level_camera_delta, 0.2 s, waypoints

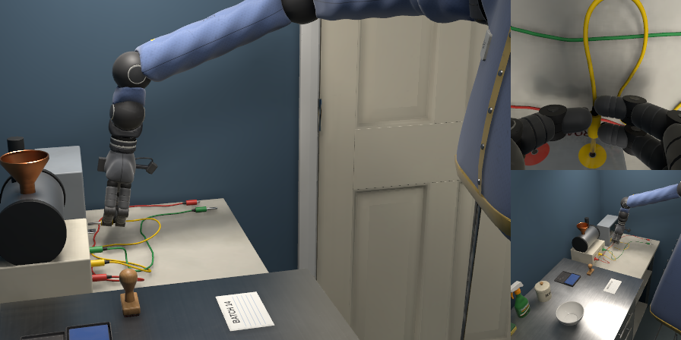R -341 661 1674, -19 98 -4, 23 0 -97, 3, tips 0 -15 159, 15 8 160, -15 13 161. Base. Camera 710, 0 31 95, 100 1 0

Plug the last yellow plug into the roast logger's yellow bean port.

R495500499500500500497t500515490i500489493m500486492 B500500500
